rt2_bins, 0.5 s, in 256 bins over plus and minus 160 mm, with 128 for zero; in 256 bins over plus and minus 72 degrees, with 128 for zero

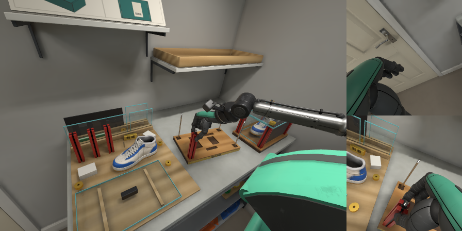R 379 -440 141, 10 22 -97, 94 -35 2, 8, tips 16 30 124, 15 61 126, 7 46 62, -10 43 55, -22 42 50. L 445 286 370, 0 1 -100, -100 0 0, 96, tips 15 12 123, 21 -106 124, 4 -106 125, -13 -107 122, -28 -104 102. Base. Head -42 26. Camera 128 -61 493, 61 -60 -52, -66 -75 9

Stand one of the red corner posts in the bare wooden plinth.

0 128 128 128 128 128 128 218 126 107 134 124 148 135 128 128 128 128 128 128 128 128 128 128 128 128 128 128 128 0 128 128 128 128 128 128 128 128 128 128 128 128 128 128 128 128 128 128 128 128
